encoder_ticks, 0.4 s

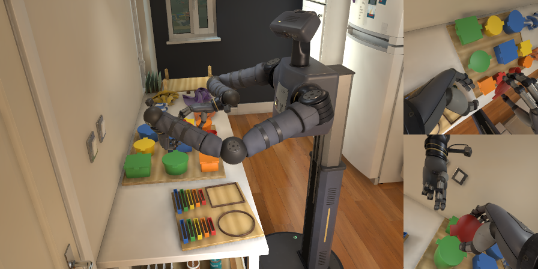R joints 70 34 -83 135 5 -103 89, 503 -80 254, 52 0 -85, 85 -8 52, 71, tips 15 6 125, 21 92 126, 5 93 125, -12 86 121, -28 89 109. L joints 70 14 -48 60 89 -104 53, 549 23 252, -78 -45 -43, -57 23 79, 29, tips 15 -25 124, 23 -69 125, 6 -69 125, -10 -40 66, -21 -39 60. Torso joints 783. Base. Camera 563 1279 894, -7 -89 -45, -99 11 -5
2840,2437,1102,3581,2104,871,3059,71,15,6,125,21,92,126,5,93,125,-12,86,121,-28,89,109,2840,2210,1506,2736,3058,862,2655,29,15,-25,124,23,-69,125,6,-69,125,-10,-40,66,-21,-39,60,783,0,0,2048

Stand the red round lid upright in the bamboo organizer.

2842,2436,1104,3583,2107,869,3058,56,18,47,117,20,67,125,5,78,123,-12,83,121,-28,89,110,2930,2144,1421,2580,3152,889,2783,30,15,-25,124,24,-69,125,6,-69,125,-10,-41,66,-21,-39,59,781,0,0,2048
